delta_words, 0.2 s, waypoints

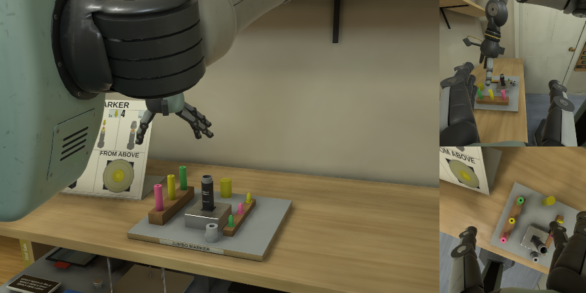R -138 297 1067, -1 93 36, 99 -3 11, 126, tips 0 -75 145, 23 102 129, 0 74 147, -23 102 129. L -365 209 996, 96 7 -26, -27 13 -95, 126, tips 0 76 145, 23 -74 147, 0 -74 147, -23 -74 147. Camera 519, -1 29 96, 100 3 0

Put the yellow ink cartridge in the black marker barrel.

R down 4 close 9t500508500i500500500m500492500r500500500 L right 0 tipaway 0
